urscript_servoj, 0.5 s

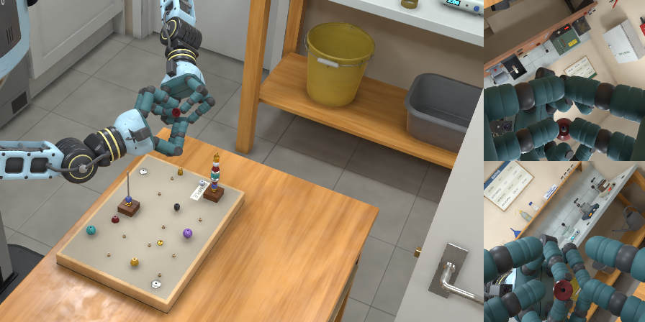R joints 103 48 -117 102 76 26 158, 590 -24 1259, 50 86 11, 61 -26 -75, 26, tips 19 -21 109, 19 21 109, -19 22 109, -19 -22 109. L joints 103 45 -109 103 -43 5 15, 581 -3 1214, 49 -83 -26, 79 30 54, 0, tips 19 7 108, 19 -7 108, -19 -12 109, -19 11 109. Torso joints 804. Base. Camera 1072 -954 2086, -27 70 -67, 90 42 8
servoj([1.8030, 0.8291, -2.0351, 1.7737, 1.3316, 0.4547, 2.7520]) # right
rq_move(195) # right
set_thumb([0.019, -0.021, 0.109]) # right
set_index([0.019, 0.021, 0.109]) # right
set_middle([-0.019, 0.022, 0.109]) # right
set_ring([-0.019, -0.022, 0.109]) # right
servoj([1.7910, 0.7916, -1.8959, 1.8055, -0.7579, 0.0856, 0.2626]) # left
rq_move(255) # left
set_thumb([0.019, 0.007, 0.108]) # left
set_index([0.019, -0.007, 0.108]) # left
set_middle([-0.019, -0.012, 0.109]) # left
set_ring([-0.019, 0.011, 0.109]) # left
set_torso([0.804])
set_base([0.000, 0.000, 0.0000])

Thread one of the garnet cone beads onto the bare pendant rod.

servoj([1.7428, 0.7896, -1.9792, 1.7718, 1.4133, 0.4287, 2.6417]) # right
rq_move(196) # right
set_thumb([0.019, 0.007, 0.107]) # left
set_index([0.019, -0.005, 0.107]) # left
set_middle([-0.019, -0.009, 0.107]) # left
set_ring([-0.019, 0.009, 0.108]) # left
set_base([0.000, 0.000, 0.0003])
